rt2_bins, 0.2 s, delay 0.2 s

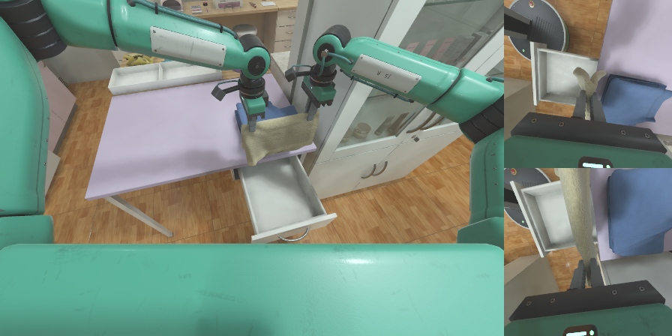R 612 -195 1082, -1 0 -100, 96 26 -1, 10. L 559 1 1083, 0 1 -100, 97 26 0, 9. Base. Head 0 56. Camera 128 -1 1489, 55 0 -83, 0 -100 0

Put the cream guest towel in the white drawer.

0 121 126 112 132 117 126 242 121 126 112 133 116 126 244 128 128 128 128 128
